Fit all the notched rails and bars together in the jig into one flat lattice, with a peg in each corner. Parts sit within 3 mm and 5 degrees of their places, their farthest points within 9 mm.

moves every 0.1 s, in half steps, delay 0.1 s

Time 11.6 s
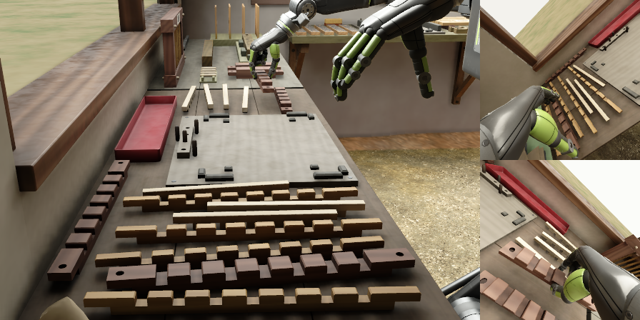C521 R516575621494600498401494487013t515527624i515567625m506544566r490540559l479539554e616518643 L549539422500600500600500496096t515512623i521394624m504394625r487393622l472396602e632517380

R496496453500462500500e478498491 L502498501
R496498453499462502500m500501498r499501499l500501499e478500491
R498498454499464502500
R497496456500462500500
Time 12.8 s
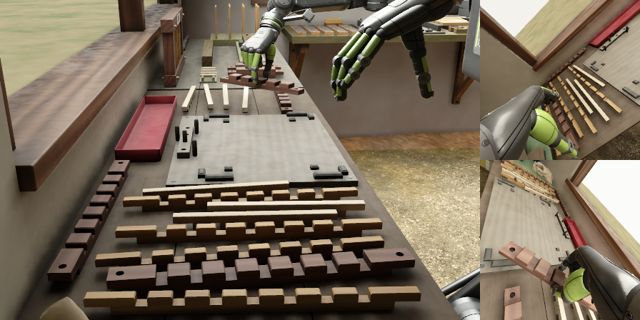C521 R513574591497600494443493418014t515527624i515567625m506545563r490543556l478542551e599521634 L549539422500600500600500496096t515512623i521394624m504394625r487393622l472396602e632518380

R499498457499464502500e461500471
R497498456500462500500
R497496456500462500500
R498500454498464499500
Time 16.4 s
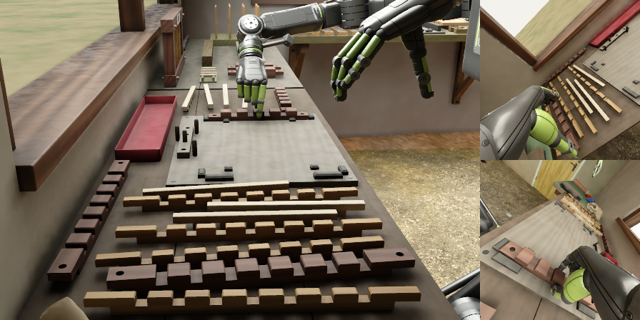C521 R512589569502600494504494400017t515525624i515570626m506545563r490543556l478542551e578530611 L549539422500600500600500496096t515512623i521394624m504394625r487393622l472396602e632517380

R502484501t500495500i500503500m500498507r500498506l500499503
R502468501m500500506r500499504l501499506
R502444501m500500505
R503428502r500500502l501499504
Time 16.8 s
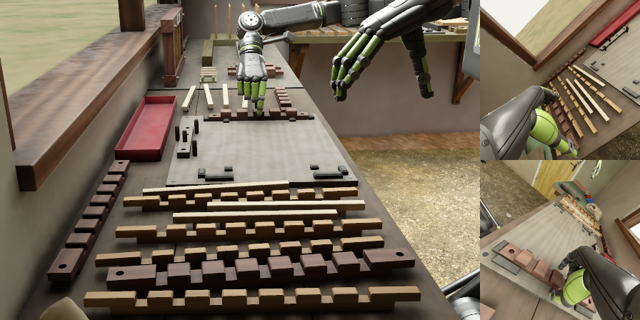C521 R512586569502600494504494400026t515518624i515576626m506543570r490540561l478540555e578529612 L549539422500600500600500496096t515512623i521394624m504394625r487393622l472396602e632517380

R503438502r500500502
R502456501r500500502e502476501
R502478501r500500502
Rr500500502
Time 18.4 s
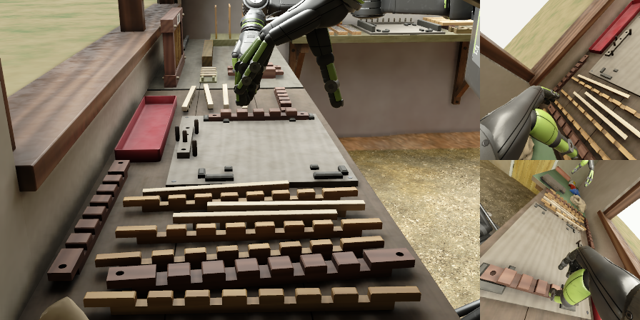C521 R509573566501600494482495402027t515518624i515576626m506543574r490540566l479539559e584522597 L514540414500600500597500475096t515512623i521394624m504394625r487393622l472396602e591517358

B510524476
B505510489
hold
hold
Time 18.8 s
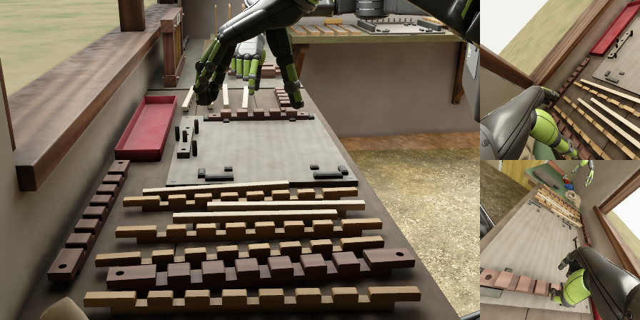C521 R508573566500600494477494403027t515518624i515576626m506543574r490540566l479539559e586522592 L504540414500600500595500469096t515512623i521394624m504394625r487393622l472396602e573517352

hold
hold
hold
hold
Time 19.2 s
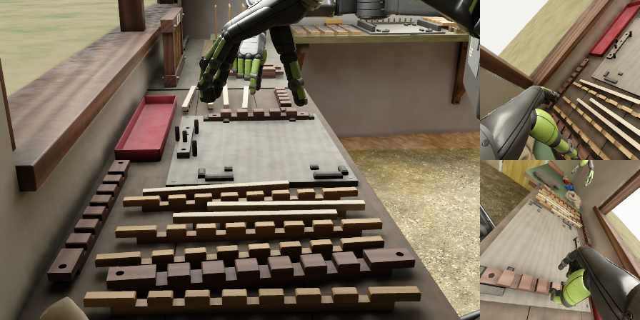C521 R509573567500600494477494403027t515518624i515576626m506543574r490540566l479539559e585522592 L505539415500600500595500469096t515512623i521394624m504394625r487393622l472396602e574517352

hold
hold
R503498502
Rt500498501i501504501m500500504
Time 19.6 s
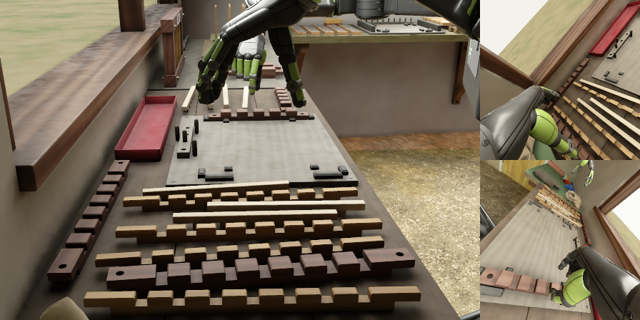C521 R509573567500600494477494403027t515518624i515576626m506543574r490540566l479539559e585522592 L505539415500600500595500469096t515512623i521394624m504394625r487393622l472396602e574517352

Rt500489501i502512501m499504520
Rt500478501i504522501m498524542
Rt500474498i506521499m499547544
Rt501480497i506517497m501551530
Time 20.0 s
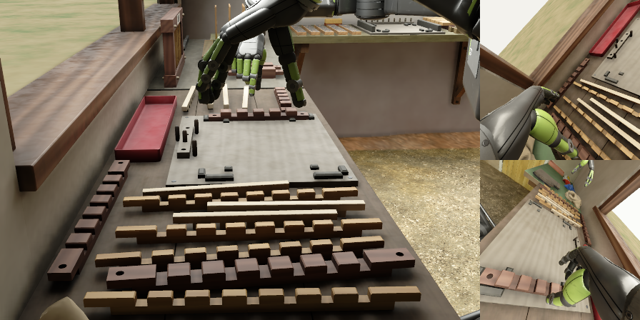C521 R509573567500600494477494403057t514502626i518594627m505554607r490540566l479539559e585522591 L505539415500600500595500469096t515512623i521394624m504394625r487393622l472396602e574517352

Ri505508498m502538510
Rm501522501
hold
Rt500504501i500496501m500495500
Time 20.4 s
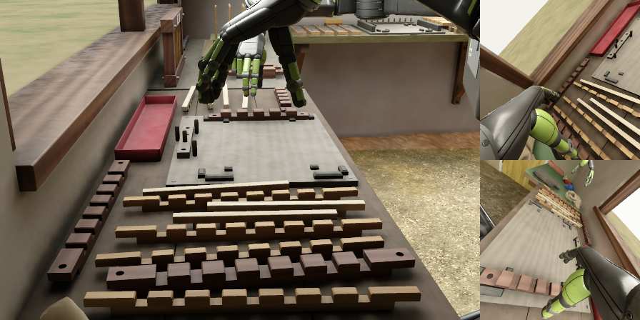C521 R509573567500600494477494403096t515488623i524605625m506603625r490540566l479539559e585522591 L505539415500600500595500469096t515512623i521394624m504394625r487393622l472396602e574517352

R506498506500504500500t500512501i500488501m500488500
R509498513500508500500t499514501i500488500m500488500
R514498527500518500500t499513500i500490499m500488500
R518500539502526501500t500512500i500490500m500488500
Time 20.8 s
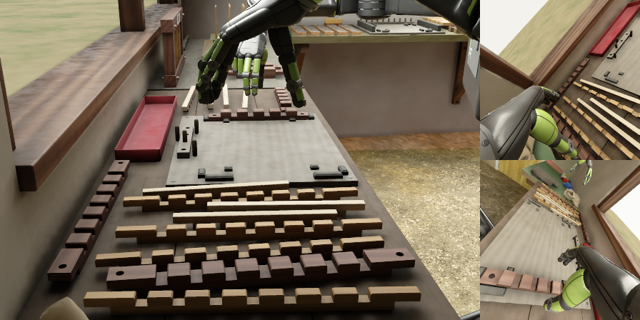C521 R510573568500600494473494404078t515500624i524592625m506593625r490540566l479539559e586522593 L505539415500600500595500469096t515512623i521394624m504394625r487393622l472396602e574517352

R524500548502532501500t500513500i500487500m500488500
R525500554501536498500t500506500i500496500m500499500
R526500556501538498500t501518499i500492500m500494499r500500498l500500499
R525502554503538499500t500503500i500497500m500497500r500500501l500500501e551490527
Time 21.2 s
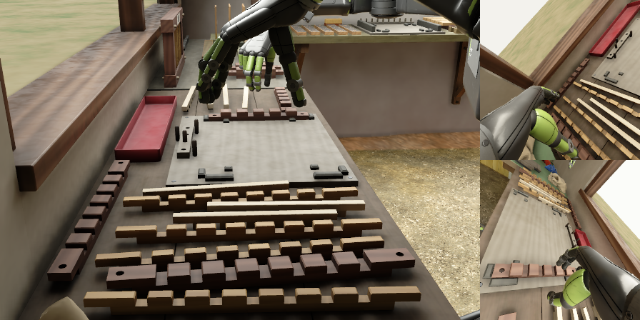C521 R514573579499600495450496414055t515512624i524582625m506583625r490540566l479539559e596522599 L505539415500600500595500469096t515512623i521394624m504394625r487393622l472396602e574517352

R525502554503538499500t501512498i500491499m500491498r500500499l500500499e553488524
R524498553500536500500t500495500i500499500m500499500r500500501l500500501
R525500554500536500500i500501500
R525500554501536498500
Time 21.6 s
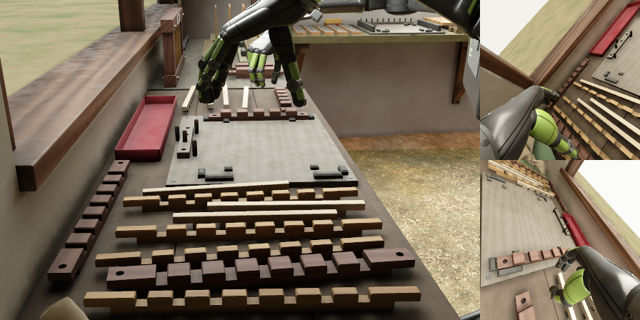C521 R519574591499600497428497431042t516520624i524576625m506577624r490540566l479539559e607521605 L505539415500600500595500469096t515512623i521394624m504394625r487393622l472396602e574517352

R525500554503538499500
R525500554503538499500
R525500554501536498500
R524498553501536498500
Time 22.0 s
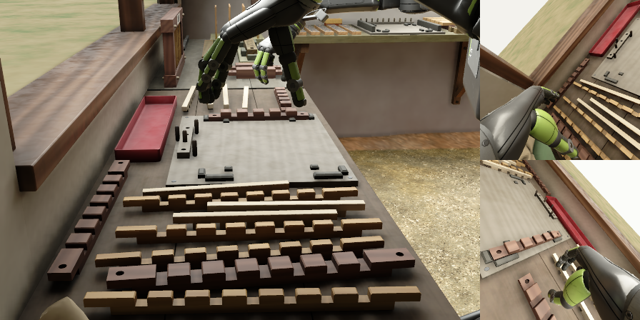C521 R524574603499600499412498453048t515515624i524578625m506578625r490540566l478539560e617520608 L505539415500600500595500469096t515512623i521394624m504394625r487393622l472396602e574517352

R524500553501538498500e532488506 Le498500499
R525502554501538498500
R523506550501534498500
R522512544501530498500
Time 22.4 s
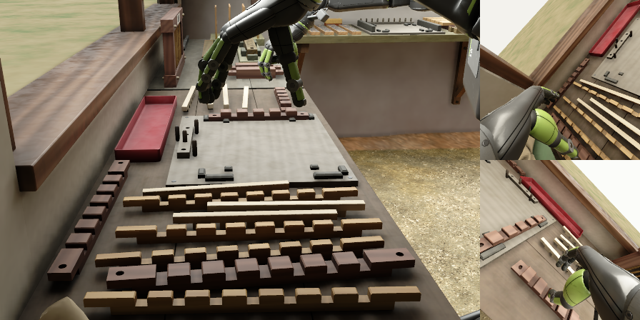C521 R528575614500600499402500479048t515515624i524578625m506578625r490540566l478539560e624518609 L505539415500600500595500469096t515512623i521394624m504394625r487393622l472396602e574517352

R519524538501526498500
R514534530501522498500
R509534520500514500500
R505528508500506500500
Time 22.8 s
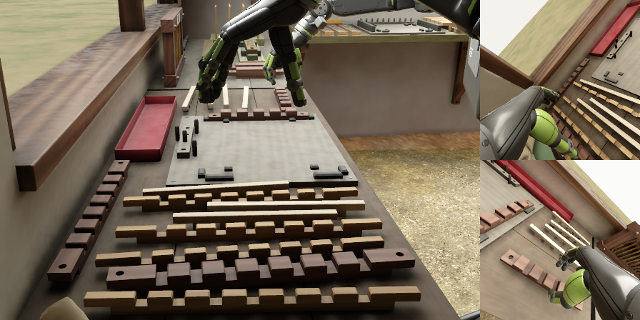C521 R532581622501600499400501497048t515515624i524578625m506578625r490540566l478539560e628519610 L505539415500600500595500469096t515512623i521394624m504394625r487393622l472396602e574517352

R502516501
hold
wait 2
R503498499
hold
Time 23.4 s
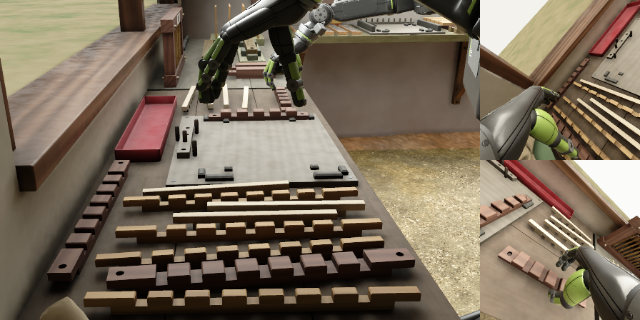C521 R532584623501600499400501499048t515515624i524578625m506578625r490540566l478539560e627521610 L505539415500600500595500469096t515512623i521394624m504394625r487393622l472396602e574517352

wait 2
R498506496t500503500i500499500m500499500
R496514495502500501500t500512499i500494500m500495500r500500498l500500498
R496522495t500505500i500498500m500498500r500500499l501500500
R499526497t501514498i499493499m500493499r500500498l501500498
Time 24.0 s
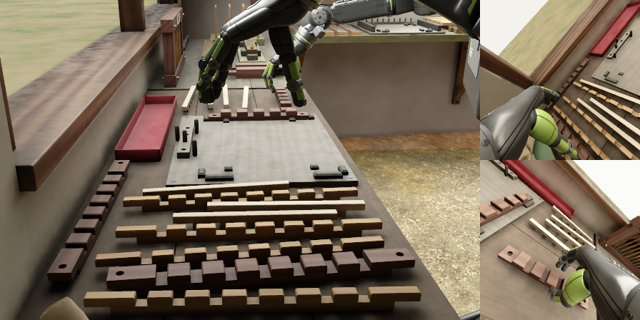C521 R531586622501600500400501499039t515522624i524575625m506575625r490540565l478539559e627521610 L505539415500600500595500469096t515512623i521394624m504394625r487393622l472396602e574517352

R501524498t500495500i500501500m500500501r500500501l500500501
R501516498t499494501
R501508498
hold
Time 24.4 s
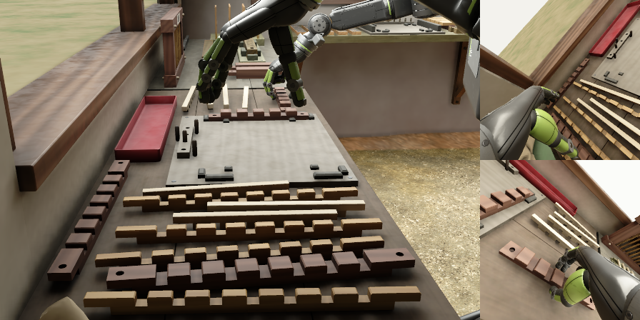C521 R531591622501600500400501499040t515520624i523575625m506574626r490540566l478539559e626523609 L505539415500600500595500469096t515512623i521394624m504394625r487393622l472396602e574517352

Rt500499500
hold
Rt500506500i500495500m500494500
hold
Rm500494499
Rt500505500i500495500m500494499
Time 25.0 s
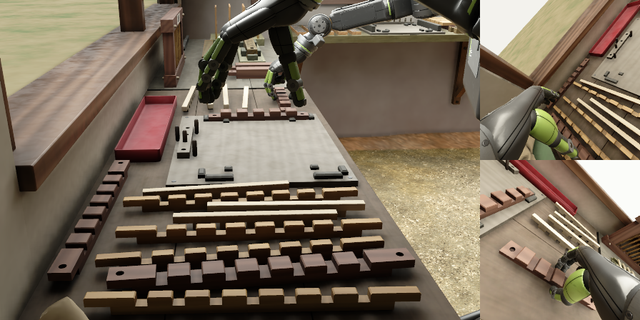C521 R531592622501600500400501499032t515523625i524571625m506570626r490540566l478539560e626523609 L505539415500600500595500469096t515512623i521394624m504394625r487393622l472396602e574517352

Rt500504500m500499500
Rt500505500i500496500
Rt500501500i501500500m500499500
Rt501507498i500497499m500495498r500500499l501500499
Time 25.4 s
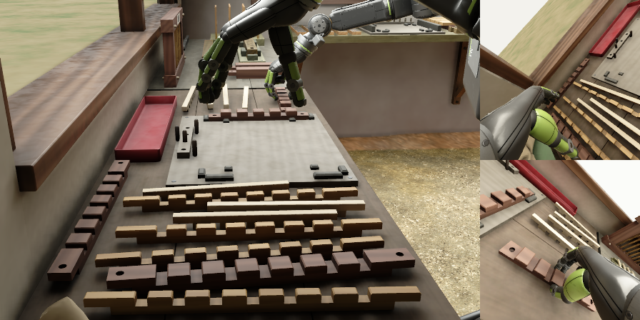C521 R531591622501600500400501499028t515526625i524568626m506569626r490540566l478539560e626523609 L505539415500600500595500469096t515512623i521394624m504394625r487393622l472396602e574517352

Rt501513496i499494498m500492497r500500497l501500497
Rt502518495i498491498m500491497
R502496501m500491497r500500497
R503484499i499492498r500500497l500500498
R501468498t501517495l501500498
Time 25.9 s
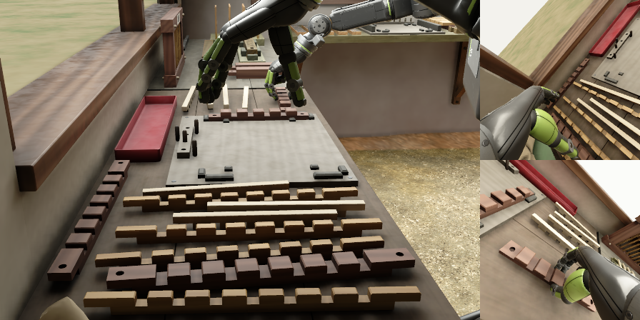C521 R531592622501600500400501499025t515527624i523567625m506567625r490540563l479539557e626523609 L505539415500600500595500469096t515512623i521394624m504394625r487393622l472396602e574517352

R500444496r500500497l501501498e508480503
R500424488500496500500r500500497l500501498e511476502
R496426462500488500500e508476498
R493442432500478500500r500501498l500500498
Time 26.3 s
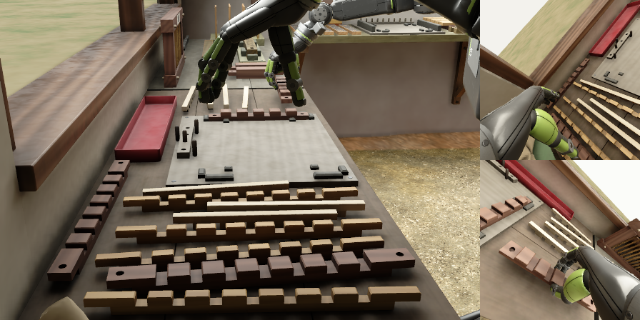C521 R531581621501600500400501498025t515527624i524567625m506567625r490540560l479540554e628519610 L505539415500600500595500469096t515512623i521394624m504394625r487393622l472396602e574517352

R490466407500470500500
R489484394500468500500r499501498l500501498 L501498498
R487498388500466500500
R487498388499464502500e470494495
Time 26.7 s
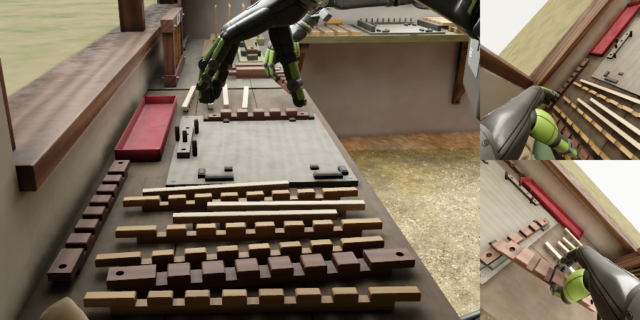C521 R529573603501600500402501478025t515527624i524567625m506567625r490541557l479540552e627517609 L505539415500600500595500469096t515512623i521394624m504394625r487393622l472396602e574517352

R487498388498464499500r500502499l500501499
R487496388498466499500
R487498388500466500500
R489498389499464502500
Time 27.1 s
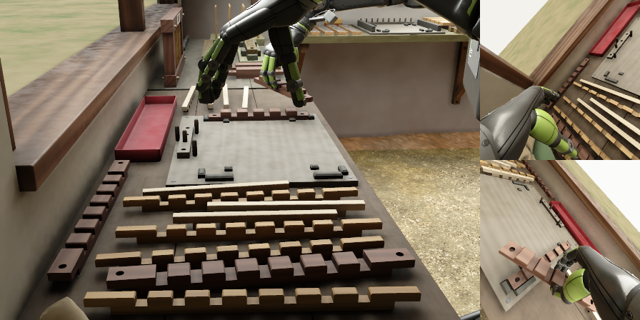C521 R526574579501600500412501453025t515527624i524567625m506567625r490542556l478542551e619517608 L505539415500600500595500469096t515512623i521394624m504394625r487393622l472396602e574517352

R489498389499464502500e442494483
R488498391500466500500
R487496388500466500500
R489498389498466499500
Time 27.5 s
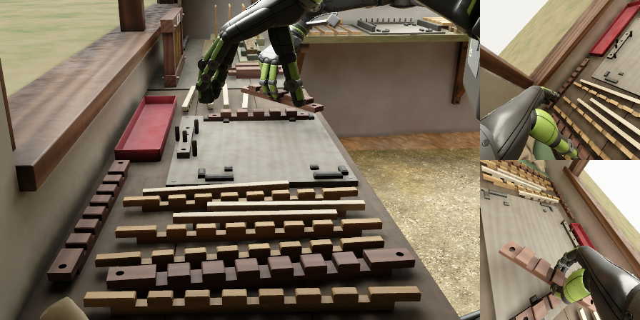C521 R523574555501600501427501432025t515527624i524567625m506567625r490543556l478542551e607516604 L505539415500600500595500469096t515512623i521394624m504394625r487393622l472396602e574517352

R489498389497464501500
R489496389499464502500e428500457
R489496389500466500500e426500452
R489496389500466500500e426504444 Le503494499
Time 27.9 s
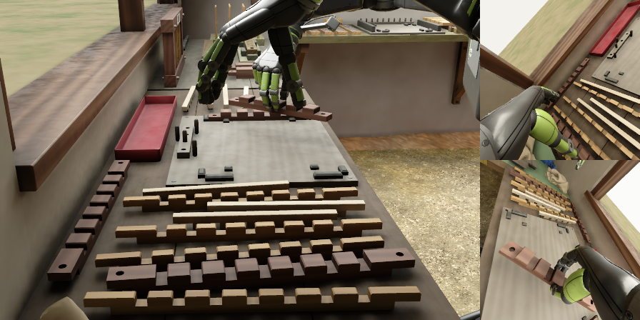C521 R521574531501600500447501415025t515527624i524567625m506567625r490543556l478542551e592517597 L505540415500600500595500469096t515512623i521394624m504394625r487393622l472396602e574518352

R488498391499466502500e429508439
R490500392500466500500e430510428
R490496392498466499500e431510422
R491498393500466500500e436510418
